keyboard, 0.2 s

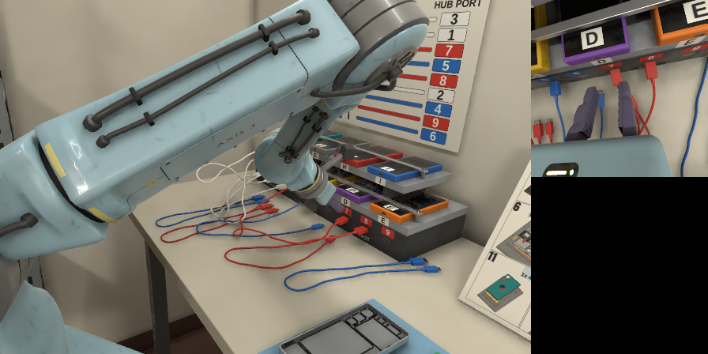R 155 320 719, 62 67 41, 54 1 -84, 28. Base. Camera 1213, 1 34 94, 100 -3 0

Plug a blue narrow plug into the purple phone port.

> d10 f14 w2
